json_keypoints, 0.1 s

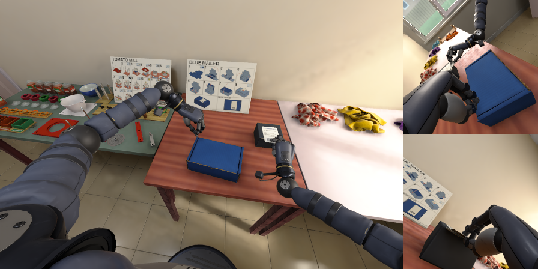R 658 -178 83, 88 11 -47, 46 5 88, 0, tips 15 40 124, 24 52 126, 6 52 124, -10 40 59, -21 40 54. L 564 172 139, 0 -14 -99, 0 99 -14, 0, tips 14 -41 123, 23 -49 125, 6 -50 126, -10 -41 60, -21 -40 54. Base. Camera 128 22 616, 66 19 -73, 28 -96 0
{"right": {"points": [552.3, -190.7, 139.4, 653.0, -178.4, 74.6, 662.3, -177.5, 92.3], "thumb": [15.2, 40.3, 123.7], "index": [24.4, 51.9, 125.9], "middle": [6.0, 52.3, 124.4], "ring": [-9.7, 39.9, 59.3], "little": [-21.2, 39.9, 53.7]}, "left": {"points": [564.5, 189.3, 257.8, 564.2, 181.9, 137.6, 564.2, 162.1, 140.5], "thumb": [13.6, -41.0, 122.5], "index": [23.4, -49.4, 124.9], "middle": [6.0, -50.3, 125.6], "ring": [-10.0, -41.5, 60.2], "little": [-21.3, -40.3, 54.3]}, "base": [0.0, 0.0, 0.000]}

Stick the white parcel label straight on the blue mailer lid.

{"right": {"points": [539.5, -191.9, 158.3, 639.9, -179.6, 93.0, 649.2, -178.6, 110.7], "thumb": [16.2, 54.0, 118.6], "index": [21.4, 42.0, 121.8], "middle": [5.4, 44.8, 120.4], "ring": [-9.7, 41.0, 57.2], "little": [-20.9, 40.0, 52.7]}, "left": {"points": [564.0, 189.2, 258.2, 563.7, 181.8, 138.0, 563.7, 162.0, 140.9], "thumb": [12.8, -43.2, 122.6], "index": [23.0, -48.2, 124.4], "middle": [5.8, -48.2, 124.6], "ring": [-10.1, -41.5, 60.3], "little": [-20.9, -40.3, 54.3]}}
